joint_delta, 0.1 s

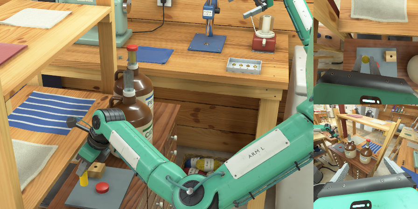R joints -11 45 66 120 -78 89 -45, 393 -543 437, 80 48 -36, 59 -76 28, 110. L joints 53 28 -57 80 -140 74 34, 757 184 121, 46 -4 -89, -12 -99 -1, 23. Torso joints 755. Base. Camera 268 1175 928, 22 -85 -48, -97 -25 0

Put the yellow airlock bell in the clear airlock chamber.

L532499512537525554489496 B500500500
